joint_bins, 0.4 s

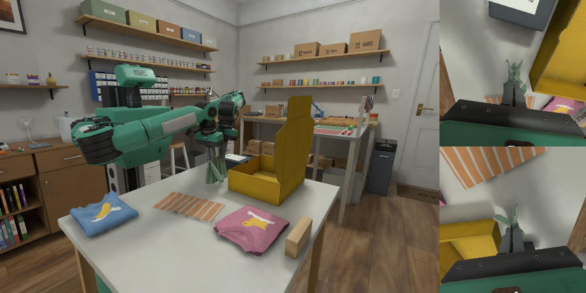R joints 93 17 -78 94 -83 92 165, 553 40 134, -2 18 -98, -100 -6 1, 3. L joints 115 38 -105 107 113 -75 -23, 547 115 133, 0 -19 -98, 100 4 -1, 3. Torso joints 473. Base. Camera 1094 -590 401, -60 76 -25, 78 62 0

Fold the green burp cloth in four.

122 131 125 141 120 123 135 0 125 131 124 140 118 137 136 3 126 128 128 128
